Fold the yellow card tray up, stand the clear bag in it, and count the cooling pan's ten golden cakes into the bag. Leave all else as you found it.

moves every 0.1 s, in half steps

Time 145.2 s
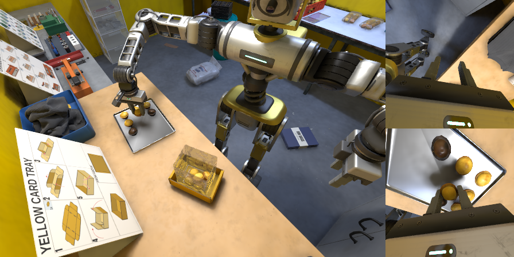C552 R429657398500600500402500522036e444586466 L589622302500600500454500411044e657584319

R513444485
R504482494
hold
hold
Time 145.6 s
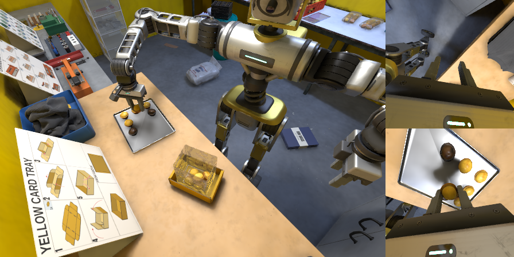C552 R430650396500600500402500522036e444585466 L589622302500600500454501411044e657584319

R526488472500504498500e490486477
R550476443500506500500e481476453
R563468428500508502500
R569468425500510500500
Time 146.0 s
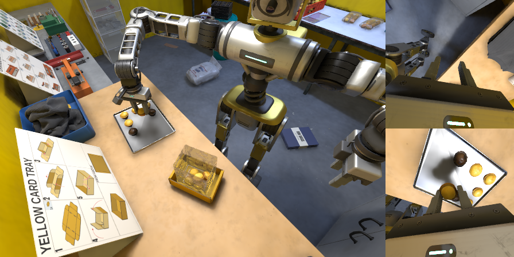C552 R439646385500600500403500526036e441581457 L589622302500600500454501411044e657584319

R569466423500510498500
R569466423500510498500
R570466421500510500500
R570468421498508500500e502466406
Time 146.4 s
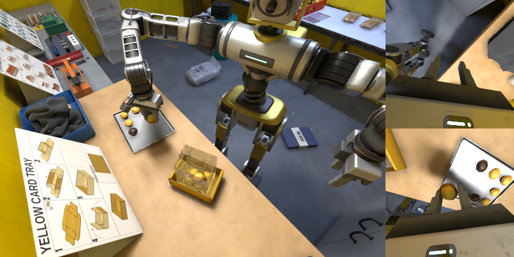C552 R454638368500600501406500533036e438575437 L589622302500600500454500411044e657584319

R569468423498508500500e510464406
R567466422500510500500
R569466423500510500500
R569468423498510498500
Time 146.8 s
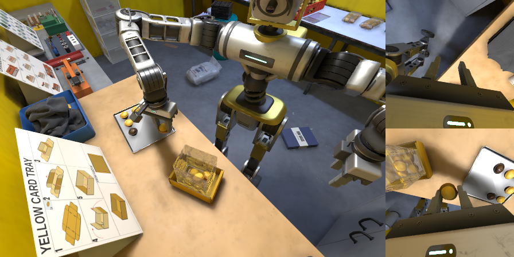C552 R469631350500600501408499540036e441568416 L589622302500600500454500411044e657584319

R570472421498508498500
R570478421500506500500
R572488419
R570502421e558494416
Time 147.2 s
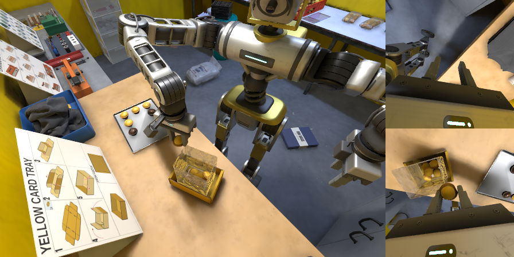C552 R485626332500600501410500544036e451565395 L589622302500600500454500411044e657584319

R556532436
R537562454
R513586479
R494594496
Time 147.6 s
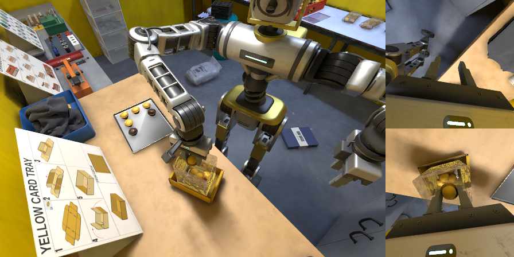C552 R494638322500600501410500544036e458571383 L589622302500600500454500411044e657584319

R490592505498500500500
R490578505
R494546504
hold
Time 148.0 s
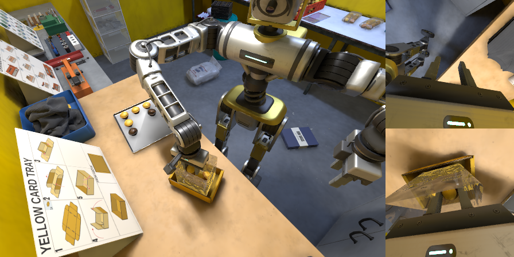C552 R492654323500600500410500544036e457579383 L589622302500600500454500411044e657584319

hold
R500500500
hold
R500500500500500500516
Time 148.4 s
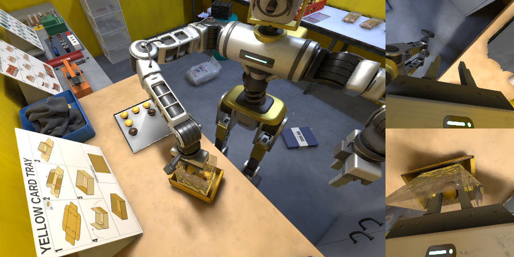C552 R492654323500600500410500544036e457579383 L589622302500600500454500411044e657584319

hold
hold
hold
R500494500
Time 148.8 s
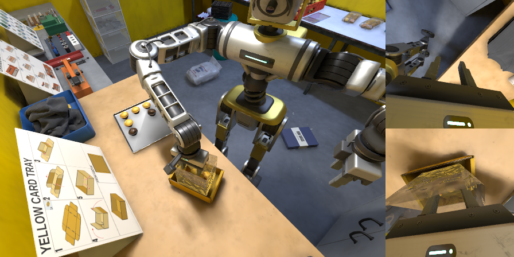C552 R492654323500600500410500544052e457579383 L589622302500600500454500411044e657584319

R504464498
R506432496
R508408497
R504400500
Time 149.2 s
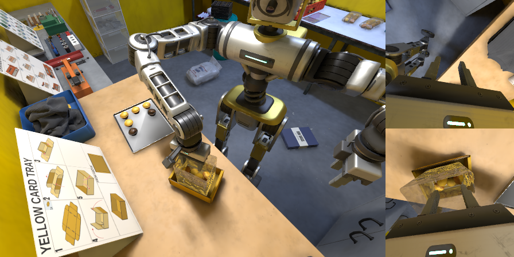C552 R493641322500600500410500544052e457573384 L589622302500600500454500411044e657584319

R481414519
R453438541
R432472558
R423500567500498500500e449496579
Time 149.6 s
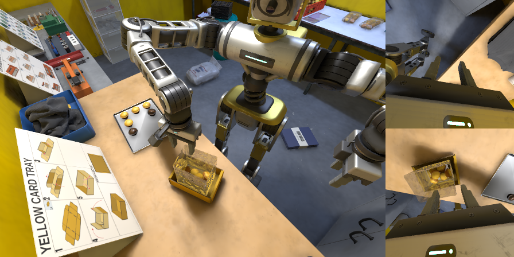C552 R484627330500600500410500544052e451566394 L589622302500600500454500411044e657584319

R421518569500496500500e452504581
R421526567502492500500
R421532567502492500500
R421534567502492500500
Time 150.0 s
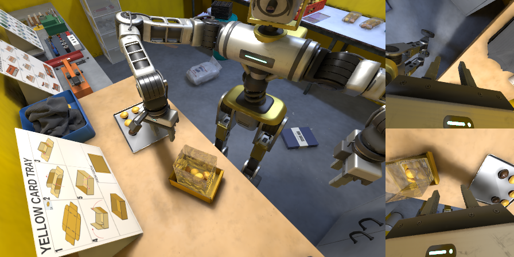C552 R467632345500600500408500540052e442569413 L589622302500600501454501411044e657584319

R423534567500492500500
R423534567500492500500
R423534567500492500500
R423534567500490500500e495516574
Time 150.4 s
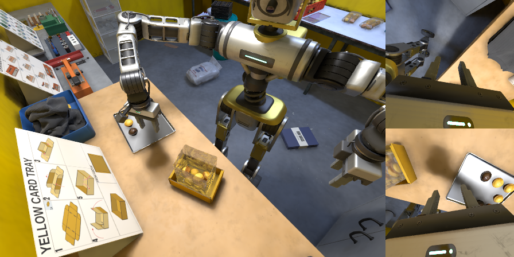C552 R450640360501600500406501534052e438575431 L589622302500600501454501411044e657584319

R423534567502490500500e497516570
R421532565502492502500
R421534567500492502500
R421532567500492500500
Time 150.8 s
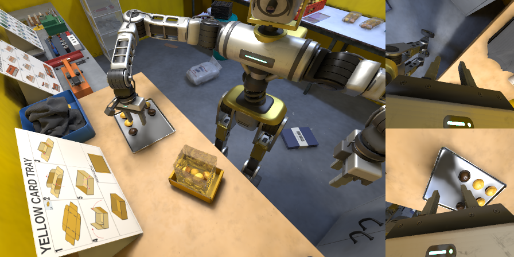C552 R433647375500600500404500527052e438580447 L589622302500600500454500411044e657584319

R423534567500492500500
R426536563500492502500
R440546550
R460550533500498500500
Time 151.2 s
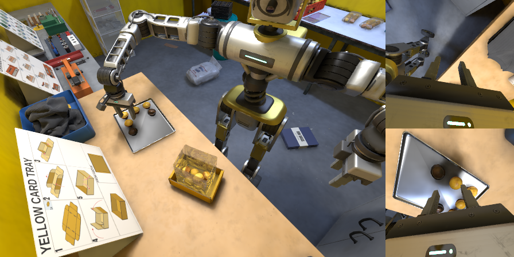C552 R418656389500600500403500522052e440584456 L589622302500600500454500411044e657584319

R479534519
hold
hold
hold
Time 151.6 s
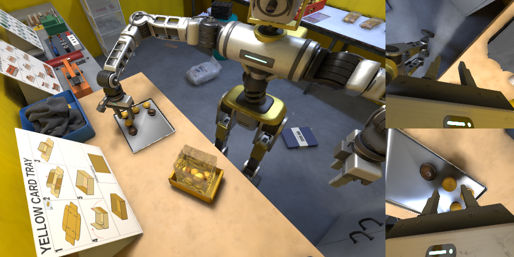C552 R415660392500600500402500522052e440585456 L589622302500600500454500411044e657584319

hold
hold
hold
hold
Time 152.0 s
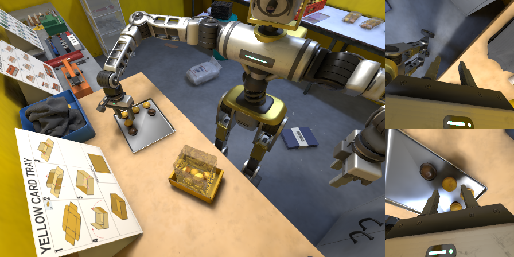C552 R415660392500600500402500522052e440585456 L589622302500600500454500411044e657584319

hold
hold
hold
hold
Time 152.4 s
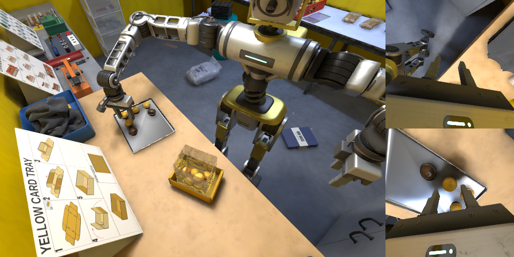C552 R415660392500600500402500522052e440585456 L589622302500600500454500411044e657584319

hold
R502538498
R502570496e494508476
R500552498
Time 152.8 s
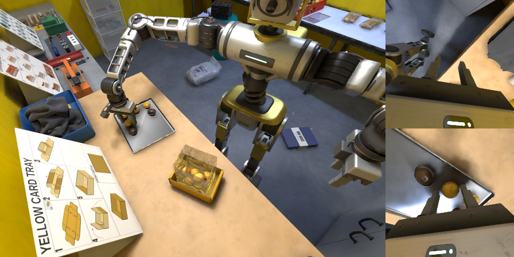C552 R415669391500600500402500522052e440586454 L589622302500600500454501411044e657584319

R500516498
hold
R500498500
hold
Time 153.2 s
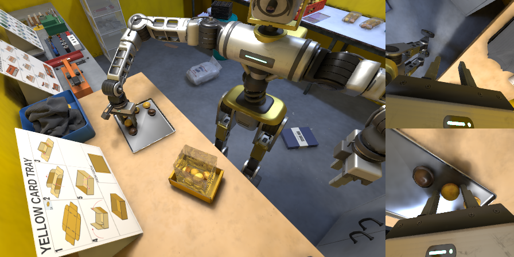C552 R415670391500600500402500522052e439586453 L589622302500600500454500411044e657584319

hold
hold
hold
R500502500500500500484
hold
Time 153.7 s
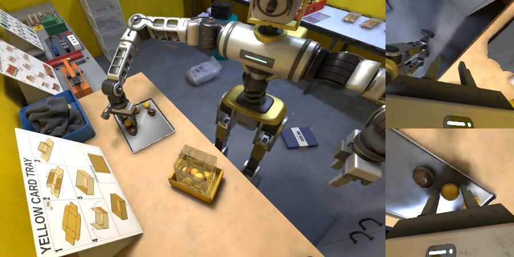C552 R415670391500600500402500522051e439586453 L589622302500600500454500411044e657584319

hold
R500498500500500500497
R500496500500500500490
R500490500
